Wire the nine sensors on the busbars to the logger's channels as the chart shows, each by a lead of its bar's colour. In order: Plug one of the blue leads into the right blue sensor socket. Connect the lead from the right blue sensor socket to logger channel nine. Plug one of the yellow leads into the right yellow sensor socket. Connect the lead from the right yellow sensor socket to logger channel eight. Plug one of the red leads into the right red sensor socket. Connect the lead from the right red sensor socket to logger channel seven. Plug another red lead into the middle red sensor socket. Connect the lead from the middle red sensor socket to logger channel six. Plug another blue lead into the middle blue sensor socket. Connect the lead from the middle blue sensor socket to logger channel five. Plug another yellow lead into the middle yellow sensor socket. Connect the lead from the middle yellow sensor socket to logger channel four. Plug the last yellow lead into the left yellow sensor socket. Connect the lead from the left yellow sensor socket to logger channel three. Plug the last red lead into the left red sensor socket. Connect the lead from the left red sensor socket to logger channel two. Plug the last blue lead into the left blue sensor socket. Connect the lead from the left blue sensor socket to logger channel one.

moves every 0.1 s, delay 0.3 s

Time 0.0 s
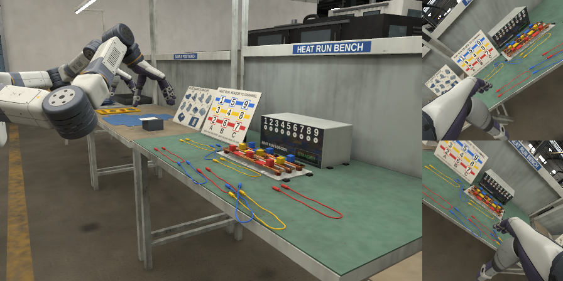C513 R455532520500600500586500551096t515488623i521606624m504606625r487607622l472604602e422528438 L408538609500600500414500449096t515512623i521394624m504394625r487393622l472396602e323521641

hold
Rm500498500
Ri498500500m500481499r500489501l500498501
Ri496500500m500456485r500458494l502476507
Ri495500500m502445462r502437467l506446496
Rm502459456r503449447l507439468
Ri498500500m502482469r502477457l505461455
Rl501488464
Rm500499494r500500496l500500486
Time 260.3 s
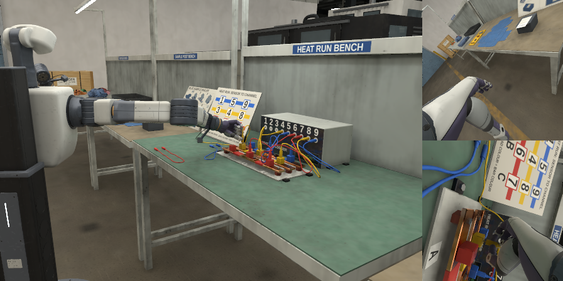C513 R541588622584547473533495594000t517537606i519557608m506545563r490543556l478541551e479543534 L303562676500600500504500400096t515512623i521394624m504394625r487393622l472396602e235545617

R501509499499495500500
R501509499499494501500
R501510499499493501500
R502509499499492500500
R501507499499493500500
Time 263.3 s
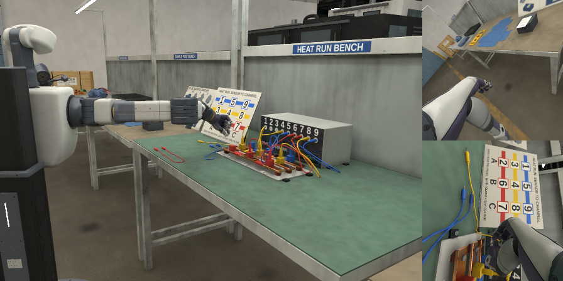C513 R522587639561579493524491597006t517532606i518562608m506544571r490541563l478539556e480542537 L303562676500600500504500400096t515512623i521394624m504394625r487393622l472396602e235545617

R480504532509504529500r500500502l500500501
R480505532509504529500
R479505533509505529500
R478505534509505529500
R476506536510505529500
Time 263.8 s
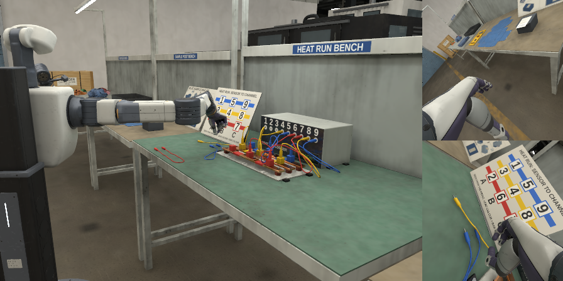C513 R509589657513599504536491593006t517532606i518562608m507544574r490541566l479539559e481544551 L303562676500600500504500400096t515512623i521394624m504394625r487393622l472396602e235545617

R476509536509505527500
R478512534507504523500
R484517525505503516500
R490520515503502509500
R496514506502501504500
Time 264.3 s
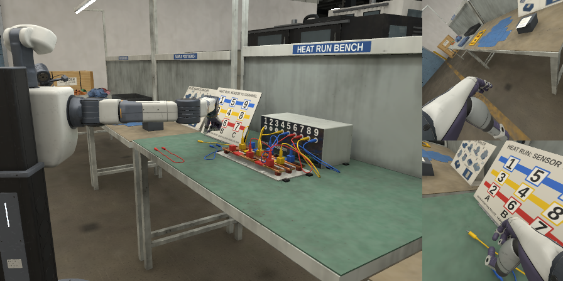C513 R495593676466592519547499588006t517532606i518562608m507544574r490541566l479539559e480546565 L303562676500600500504500400096t515512623i521394624m504394625r487393622l472396602e235545617

hold
R500501499
hold
R500500500
hold
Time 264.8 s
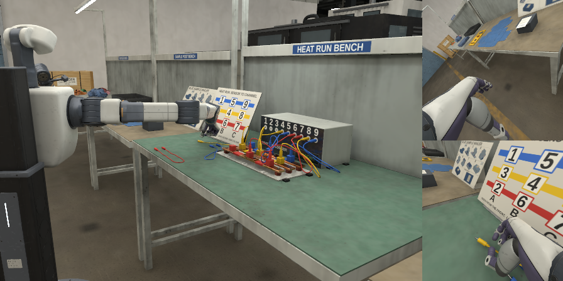C513 R492598680459588523548500588006t517532606i518562608m507544574r490541566l479539559e479548568 L303562676500600500504500400096t515512623i521394624m504394625r487393622l472396602e235545617

hold
R500500500
hold
R498504503500503500500
R495510509500509500500
R492516513500513500500
R492519512500513500500
R494518509500510500500e499500507
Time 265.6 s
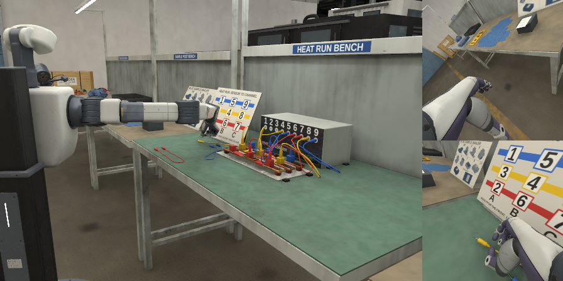C513 R491600681460588525553500585006t517532606i518562608m507544574r490541566l479539559e479548569 L303562676500600500504500400096t515512623i521394624m504394625r487393622l472396602e235545617

R497516504e499499506
R499511501
R500506500
hold
hold
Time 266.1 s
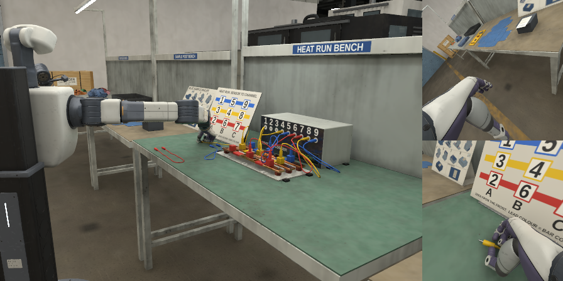C513 R489608685464588530564500577006t517532606i518562608m507544574r490541566l479539559e478548572 L303562676500600500504500400096t515512623i521394624m504394625r487393622l472396602e235545617

R500502500t500504500i500495500
hold
hold
Rt500498500i500499500
Rt500500499i500498499m500500499r500500499
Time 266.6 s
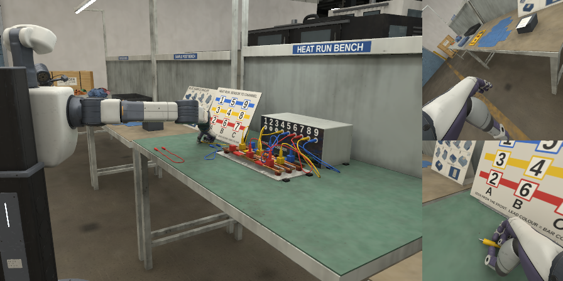C513 R489609685464588530564500577002t518535606i518559608m507544574r490541566l479539559e478549572 L303562676500600500504500400096t515512623i521394624m504394625r487393622l472396602e235545617

Rt500503498i501495498m500500497r500500497l501500497
Rt500505498i501495498
Ri501495498m500500497r500500497
Rm500500497r500500497l501500498
Rm500500497l500500498
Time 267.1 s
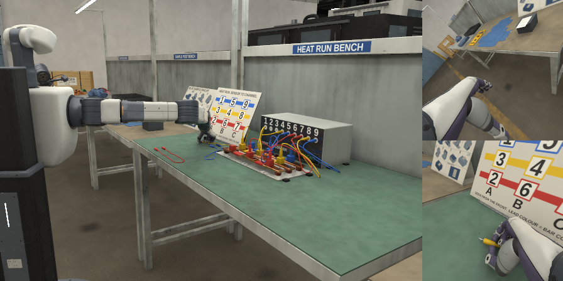C513 R489609685464588530564500577001t518535605i519557607m507544572r490541564l479539557e478549572 L303562676500600500504500400096t515512623i521394624m504394625r487393622l472396602e235545617

Rm500500497r500500497l500500498
Rt500504498m500500497l500500498
R502491499499501500500m500500497r499500497l500501498
R505473497498503500500
R512456491495509499500t500504499m500500497r500501498l500501498
R521448482491517498500t500502500i500498499m500501498l500501499
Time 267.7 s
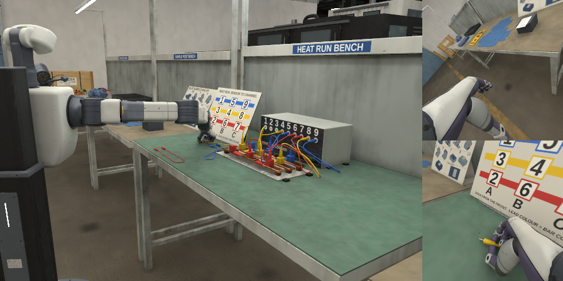C513 R489609685464588530564500577000t518535605i519557607m507544567r491540559l479539554e478548572 L303562676500600500504500400096t515512623i521394624m504394625r487393622l472396602e235545617

R528449476488523498500i500497499m500501500r500502499
R533454473488527497500t501504499
R535462472489529495500t501505498i501496498
R537469470490531493500i501495498m500500499
R537477469492531492500r500501499l500501499
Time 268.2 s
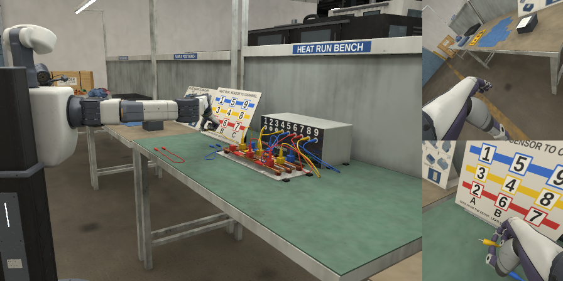C513 R499586677473593526582508557001t517535606i518557607m507545564r490542557l478541552e479544568 L303562676500600500504500400096t515512623i521394624m504394625r487393622l472396602e235545617

R537485469494530490500t501505498
R538492469495530489500m500500499
R539497469497530488500
R538500469498529486500
R538501469499528484500
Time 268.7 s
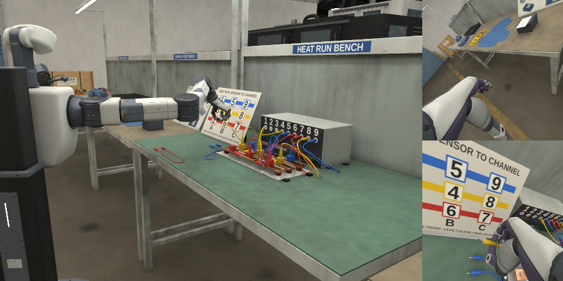C513 R517574663496598522599501511000t517535606i519557608m507545563r490543556l478542551e479543569 L303562676500600500504500400096t515512623i521394624m504394625r487393622l472396602e235545617

R539502468500528483500
R541503467501527482500e499500505
R543504466502526481500e499500505 Le499498501
R545504464503525480500
R545506464503522480500
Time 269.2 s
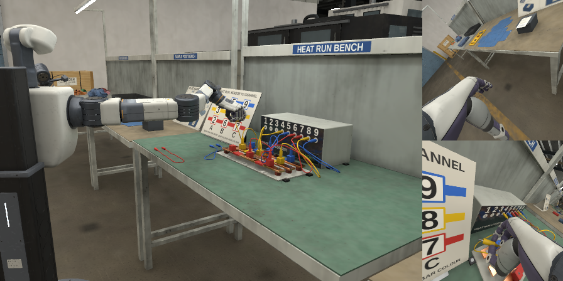C513 R540573645533594512586475457000t517535606i519557608m507545563r490543556l478542551e479544571 L303562676500600500504500400096t515512623i521394624m504394625r487393622l472396602e235545617

R543509468503518482500
R536514477502513486500
R527518489502508492500
R517516498501504496500
R507509500
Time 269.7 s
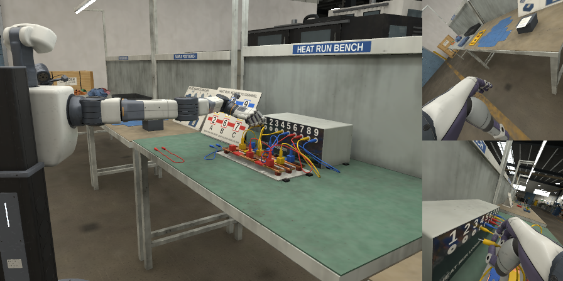C513 R564576627564577498552455427000t518535606i519557608m507545563r490543556l478542551e477547577 L303562676500600500504500400096t515512623i521394624m504394625r487393622l472396602e235545617

hold
R500500500t501504498i501496498
Rt500502499i500497499m500500502r500499501l501499501
Rm500500503r500499502l501499502
Rm500499503r500499503l501499503
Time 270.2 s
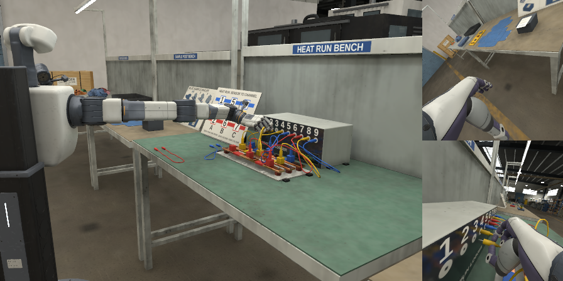C513 R570581625568573495545453424000t518535606i519557608m507545563r490543556l478542551e475549582 L303562676500600500504500400096t515512623i521394624m504394625r487393622l472396602e235545617

Rm500499503
hold
Rt501503499i501496498
R503500502t501504498m500501500
R506500503500500499500m500501499r500500499l500500499
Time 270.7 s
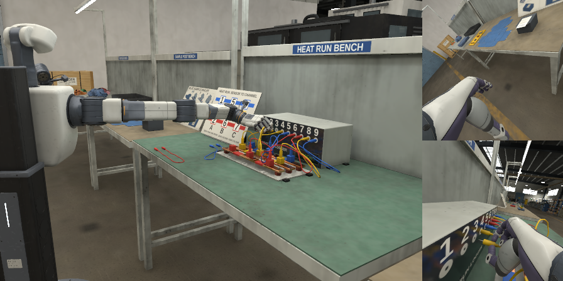C513 R571581625568573495545453424001t518535606i518557608m507544567r490542559l479541554e475549583 L303562676500600500504500400096t515512623i521394624m504394625r487393622l472396602e235545617

R505500503m500501498
Rr499500498
hold
hold
hold
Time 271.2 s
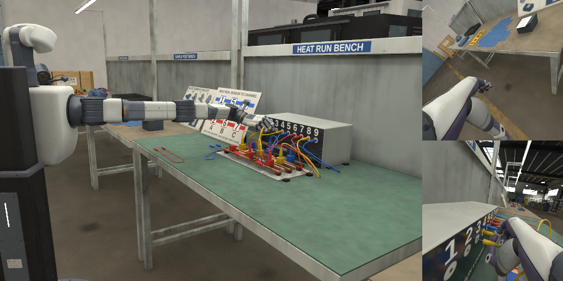C513 R572581627568573495545453424001t518535606i519557608m507545565r490542558l479541553e473549586 L303562676500600500504500400096t515512623i521394624m504394625r487393622l472396602e235545617

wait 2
R501501499
R502501499
R502500501
R502500502
R503500503
R503499502
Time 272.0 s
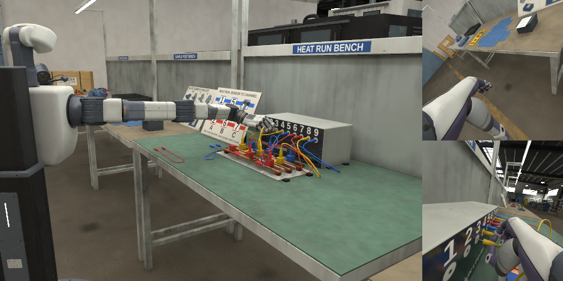C513 R573581626568573495545453424001t518535606i519557608m507545565r490542558l478541553e473550587 L303562676500600500504500400096t515512623i521394624m504394625r487393622l472396602e235545617

R501499502
R500499502
hold
Rt500504499i501495497m500500499l500500499
hold
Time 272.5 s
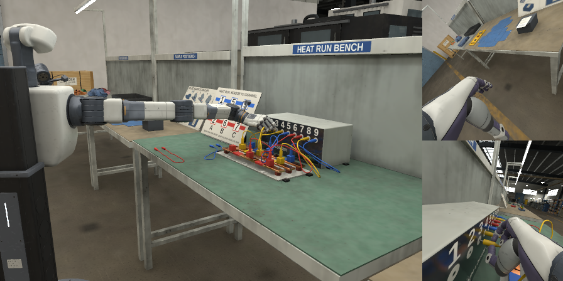C513 R574581627568573495545453424001t518535606i519557608m507545565r490542558l478541553e471550590 L303562676500600500504500400096t515512623i521394624m504394625r487393622l472396602e235545617

hold
R502501501501499499500t501507497i501493496l501500500
R503501502502498497500t502511495i502489494
R504501503503497495500t502513493i503487492r500501499
R505501504503497494500t502516491i502486491m500500499l500501499
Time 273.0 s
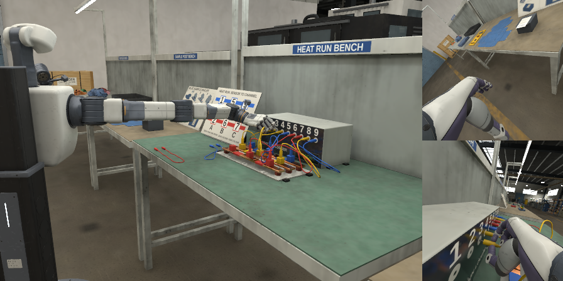C513 R574581627568573495545453424001t517535606i519557608m507545564r490542557l478541552e471550590 L303562676500600500504500400096t515512623i521394624m504394625r487393622l472396602e235545617

R506502504503497496500t503518490i503483489
R504502504503498499500t503520488i504481487
R504501504504499501500t504522486i504479484
R504502504504500503500t505524484i505477482m500500499
R504502505505499504500
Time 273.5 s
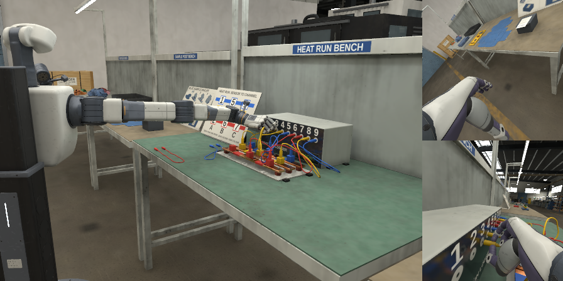C513 R576580628574568502544454423000t516536606i519557608m507545564r490543556l478542551e473551587 L303562676500600500504500400096t515512623i521394624m504394625r487393622l472396602e235545617

R505502504506499504500
R504502504506499503500
R504502504506500503500
R504502504505500503500
R504502504504499503500
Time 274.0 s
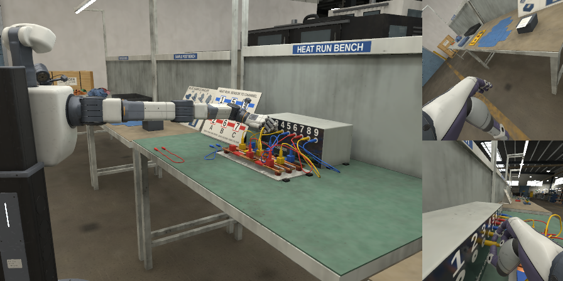C513 R576580629570571508547463420000t514537605i518557609m507545563r490543556l478542551e473550587 L303562675500600500504500400096t515512623i521394624m504394625r487393622l472396602e234545617

R504503504503499502500
R503502503502499502500
hold
hold
R502502503
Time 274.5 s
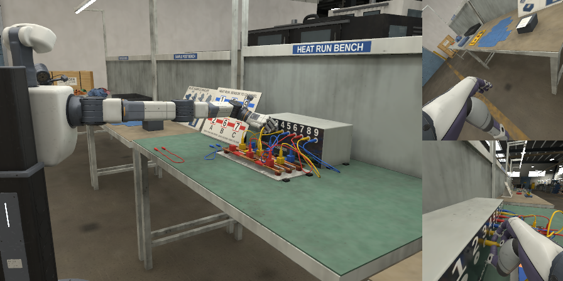C513 R577581630568573513548471417000t514537605i518558609m507545563r490543556l478542551e473549587 L303562676500600500504500400096t515512623i521394624m504394625r487393622l472396602e235545617

R503502503499500500500
R504502504498500499500
R505502504497499498500
R505503504496499498500
R505503504496499498500
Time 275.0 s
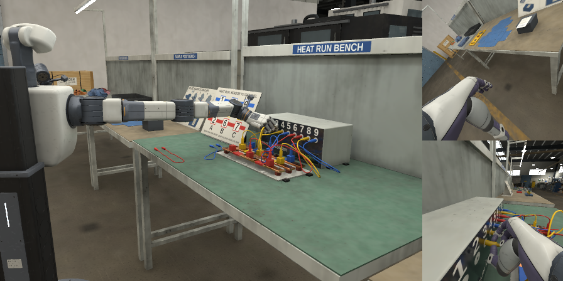C513 R577580630567573513548471417000t514537605i518558609m507545563r490543556l478542551e472549589 L303562676500600500504500400096t515512623i521394624m504394625r487393622l472396602e234545617

hold
hold
R504502503499499500500
hold
hold
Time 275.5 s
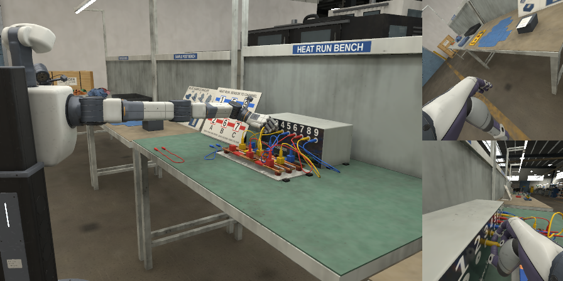C513 R577580630569571510547466419000t513537605i518558609m507545563r490543556l478542551e470550592 L303562676500600500504500400096t515512623i521394624m504394625r487393622l472396602e235545617

R501502500
R499502499t507517490i504482487m500500503r500499502l500499501
R499502498t506505498i502494495m500499506r500499504l501497503
Rt504496502i499503499m499499510r500499506l501498507
Rt504494502i499505499m499499508r500499505
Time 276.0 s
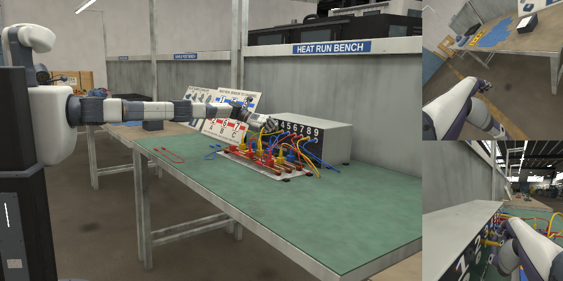C513 R577580630570571510547465419000t513537605i518558609m507545563r490543556l478542551e472550588 L303562676500600500504500400096t515512623i521394624m504394625r487393622l472396602e235545617

R499499500t502494502i498505500m500500506
R490489500500499501500t501497500m500500502r500500504l500500502
R480478499500498501500i500501500m500500501r500500505
R469474498499495501500
R459479499498491503500t499501500i500499500r500499501
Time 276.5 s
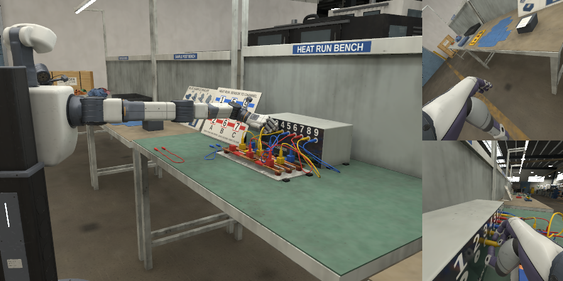C513 R576580630569571509547465419007t518531607i518562608m506543574r490541563l478539558e474549585 L303562676500600500504500400096t515512623i521394624m504394625r487393622l472396602e234545617

R451485500497488504500
R444495502496486505500
R438504504495483506500r500500499
R434510505495481508500
R434512504494479508500
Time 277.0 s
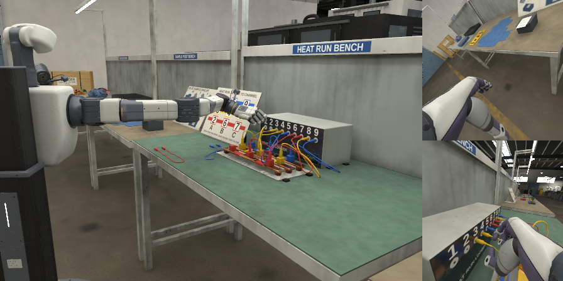C513 R557570630564575517559465428006t517532607i518562608m506543574r490540567l478539559e480545561 L303562676500600500504500400096t515512623i521394624m504394625r487393622l472396602e234545617

R434512504494478508500
R435513505494478509500e499501477 Le500500501
R434513505493477509500
R435513506493476509500
R435512506493476509500
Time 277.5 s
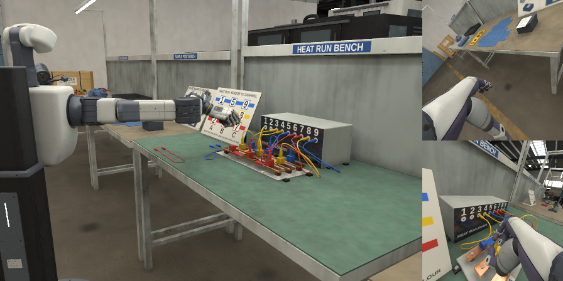C513 R523575632547583529584468456006t517532607i518562608m506543574r490540566l478539559e481543545 L303562676500600500504500400096t515512623i521394624m504394625r487393622l472396602e235545617

R435512506494476509500
R434513505494477509500
R434513505494477509500
R434513506493478508500
R434513507494479508500
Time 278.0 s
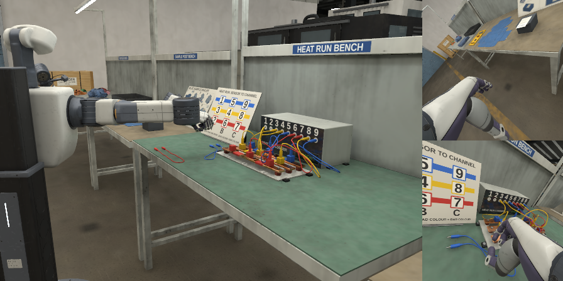C513 R489582635522592533598478497006t517532607i518562608m506543574r490540566l478539559e480542541 L303562676500600500504500400096t515512623i521394624m504394625r487393622l472396602e235545617

R435513507495480508500
R436513506495481507500
R441515505495484506500
R449516505496488505500
R464520503498492504500
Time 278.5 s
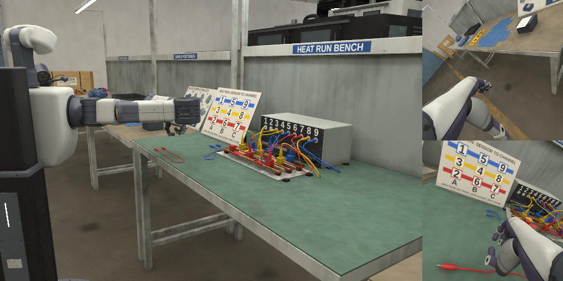C513 R454589638498596527593492535006t517532607i518562608m506543574r490540566l478539559e481543550 L303562676500600500504500400096t515512623i521394624m504394625r487393622l472396602e235545617

R479522501499495502500e499501515
R491515500
R497506500
hold
hold
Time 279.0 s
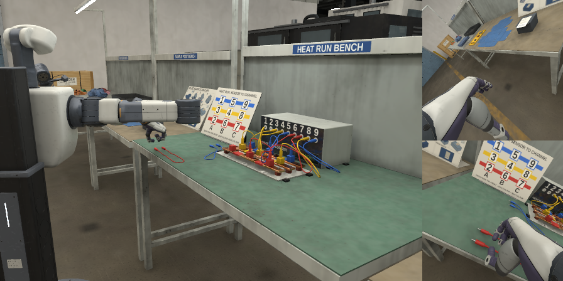C513 R434598639488597521587500550006t517532607i518562608m506543574r490540566l478539559e480545561 L303562676500600500504500400096t515512623i521394624m504394625r487393622l472396602e234544617

hold
R501507507500499500500
R502514514
R502519515
R501519512500499500500
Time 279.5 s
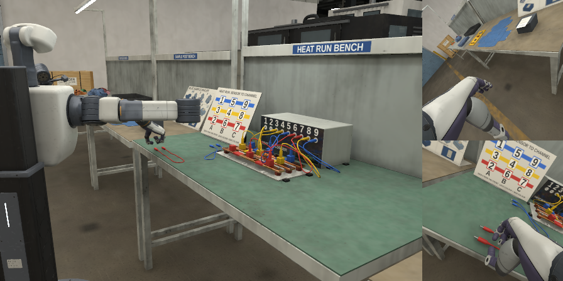C513 R434600640488597521586500550006t517532607i518562608m506543574r490540566l478539559e480546562 L303562676500600500504500400096t515512623i521394624m504394625r487393622l472396602e234545617

R500517506
R500513502
R500508500
R500503500
hold
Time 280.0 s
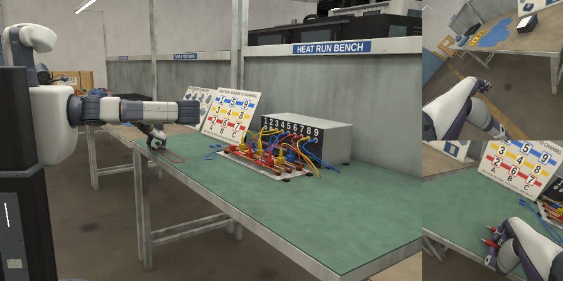C513 R434608645488597521586500552006t517532607i518562608m506543574r490540566l478539559e479548566 L303562676500600500504500400096t515512623i521394624m504394625r487393622l472396602e234545617

hold
Rt501504500i501495500
Rt500504500
Ri500495500
Rt500498500i500499500
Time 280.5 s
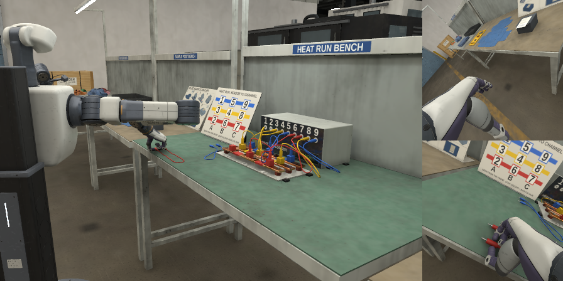C513 R434609645488597521586500552004t517533606i518561608m506543574r490540566l478539559e479548566 L303562676500600500504500400096t515512623i521394624m504394625r487393622l472396602e234545617

Rt500500499i500497498m500500499r500500499
Rt501503498i501495497m500500497r500500497l501500497
hold
Rt500505498m500500497r500500497
Rm500500497r500500497l501501498
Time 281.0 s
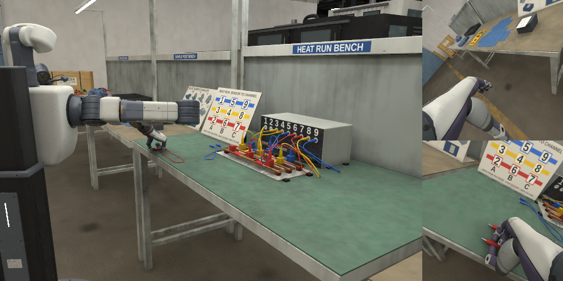C513 R435609645488597521586500552001t518534606i518557607m506543573r490540565l478539558e479548566 L303562676500600500504500400096t515512623i521394624m504394625r487393622l472396602e234545617

Ri501496499m500500497l501501498
Rm500500497r500500497l500501498
R501498500m500500497r500500497l500500498
R507484498498500499500
R516469496497499497500m500500497r500501497l500501498
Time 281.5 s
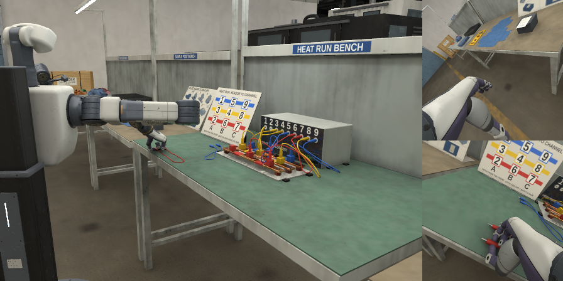C513 R434609645488597521586500552000t518535605i519557607m506543569r490540561l479540555e479548566 L303562676500600500504500400096t515512623i521394624m504394625r487393622l472396602e234545617

R533465490493496492500t501502500i500497499m500501498r500501498
R548472485488494488500i500498499m500501499r500502500l500501500
R558480482484493484500m500501502l500500501
R560484482482492482500t500503499i500497498m500500502
R560486482480491480500
